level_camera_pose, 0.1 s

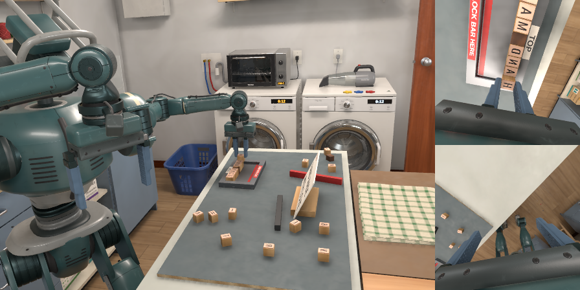R -194 282 617, 0 100 0, -77 0 -64, 110. L 55 535 1420, -1 100 1, -96 -1 29, 25. Base. Camera 1456, -2 33 94, 100 7 0
R452570404500600500423500436110 L514634605499600501404499529025 B500500500

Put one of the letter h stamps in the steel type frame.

L514637605499600501404499529019
